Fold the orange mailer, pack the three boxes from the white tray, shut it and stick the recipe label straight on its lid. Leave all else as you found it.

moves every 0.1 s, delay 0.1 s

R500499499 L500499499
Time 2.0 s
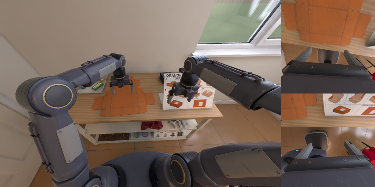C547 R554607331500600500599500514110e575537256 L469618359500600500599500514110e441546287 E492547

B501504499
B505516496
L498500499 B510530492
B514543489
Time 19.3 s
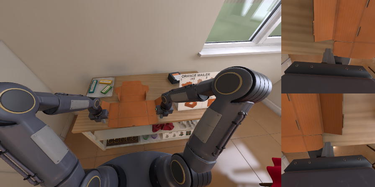C547 R539664337497600500600503509000e566544295 L432664327504600500599496509000e421545278 E492547

R498507500 L501507501
R495514501 L503514502
R495515501 L503515502
R496511499 L503510500e498506510
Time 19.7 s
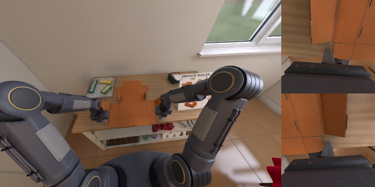C547 R537668338497600500600503509000e565546298 L433668328504600500599496509000e421546281 E492547

R495505498 L506505499e499504506
R492500498 L508501500
L508499500500501500500
R498499499
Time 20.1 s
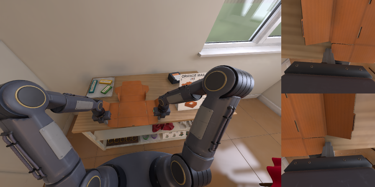C547 R535670338497600500600503509000e563547301 L435670328503600500600497509000e421548284 E492547

hold
hold
R497494499 L503494500
R497489499 L503489500
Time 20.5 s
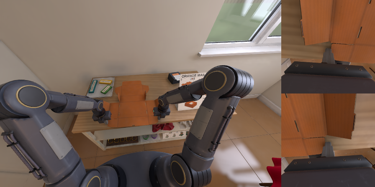C547 R535670337497600500600503509000e563547301 L435670328503600500600497509000e422548284 E492547

R495483499 L505483500
R493480499 L507481500
R489478498 L511478500
R485478498 L515478501
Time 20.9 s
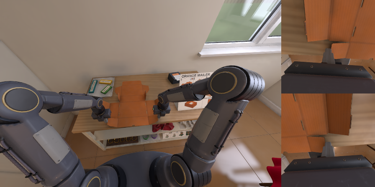C547 R534662337497600500600503509000e564544296 L436663329503600500600497509000e422545280 E492547

R480479498 L520479501
R476482498 L524481502
R474488497 L527487502
R471492497 L529492502
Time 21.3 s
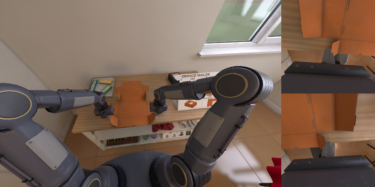C547 R526654337497600500600503509000e563542292 L444654330503600500600497509000e424542275 E492547

R470498497500500502500 L530498502501500498500
R472504497500500503500 L528504502501500497500
R474510497500499504500 L527510502500500496500
R475515498499499504500 L525515502500500496500
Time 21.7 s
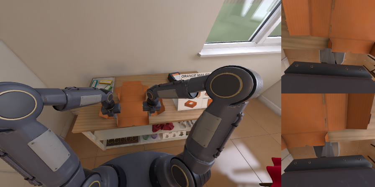C547 R514652336494600500599506509000e559542294 L456652331506600501599494509000e428542277 E492547

R477514498499500505500 L523513502500500495500
R480514497500500505500 L520514500501500495500
R484516497500500506500 L516516500501500494500
R487517497500500506500 L513518500501500494500
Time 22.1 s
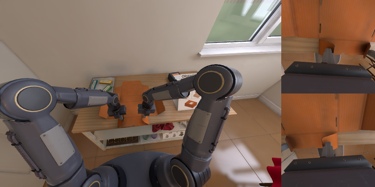C547 R505659335488599499599512509000e554545299 L465659331512599501599488509000e430544282 E492547

R492517498500500506500 L509517500501500494500
R495514499500500505500 L506514499501500496500
R497509499 L503509499500501497500
R498506499500500501500 L501506499
